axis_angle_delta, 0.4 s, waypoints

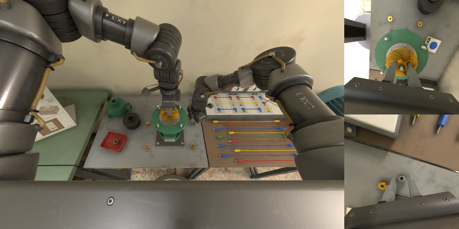R 511 -138 30, 0 0 -100, -86 -50 0, 31. L 444 12 243, 0 0 -100, 100 0 0, 27. Base. Head 0 55. Camera 122 0 666, 57 0 -82, 0 -100 0

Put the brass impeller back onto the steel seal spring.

right position: 0.1 0.0 -1.6; rotation: 0.00 0.00 1.00 2.9
left position: 0.0 0.1 -0.4; rotation: 0.84 -0.52 0.17 0.2; gripper: 0.0
